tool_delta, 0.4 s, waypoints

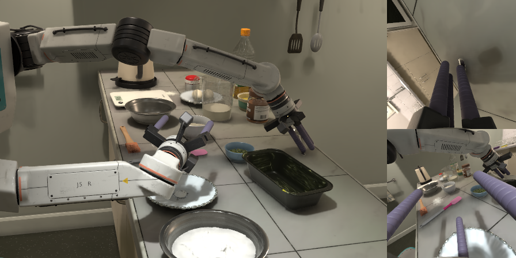R 1 443 1101, 24 0 97, 84 -50 -20, 116. L 367 554 1315, 60 80 -9, -79 60 11, 20. Camera 578, 1 36 93, 100 -4 0

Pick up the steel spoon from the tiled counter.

R500500500 L501501501501500500501
